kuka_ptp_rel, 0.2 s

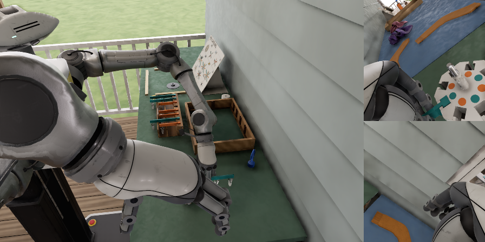R joints 5 97 44 113 99 -99 29, 443 -532 546, 0 0 -100, 100 0 0, 104, tips 9 -10 133, 25 112 135, 7 113 135, -11 113 131. L joints 85 32 -107 82 -42 22 120, 574 -90 89, 3 -7 -100, -1 100 -7, 1, tips 17 -43 134, 26 -60 135, 7 -60 135, -11 -47 60. Torso joints 772. Base. Camera 451 -730 852, 6 80 -59, 99 -10 -4

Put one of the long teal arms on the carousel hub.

L: GRIP(0.9)
L: SET_thumb({thumb_x -0.5, thumb_y 10.6, thumb_z 4.0})
L: SET_index({index_x 1.2, index_y -5.3, index_z 2.1})
L: SET_middle({middle_x 0.3, middle_y -4.5, middle_z 2.0})
